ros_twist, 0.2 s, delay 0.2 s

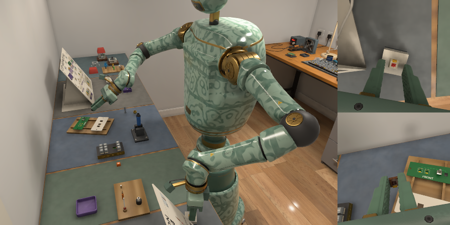R 565 -201 949, 81 6 -58, 7 -100 -1, 14. L 303 438 839, 4 -1 -100, -35 -94 0, 28. Base. Camera 554 970 1567, -26 -82 -50, -95 30 0

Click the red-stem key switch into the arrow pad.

right_twist: {linear: {x: 0.000, y: 0.000, z: 0.000}, angular: {x: 0.00, y: 0.00, z: 0.00}}
right_gripper: {position: 0.000}
left_twist: {linear: {x: 0.000, y: -0.001, z: -0.006}, angular: {x: 0.00, y: 0.00, z: 0.00}}
left_gripper: {position: 0.028}
cmd_vel: {linear: {x: 0.000, y: 0.000}, angular: {z: 0.00}}
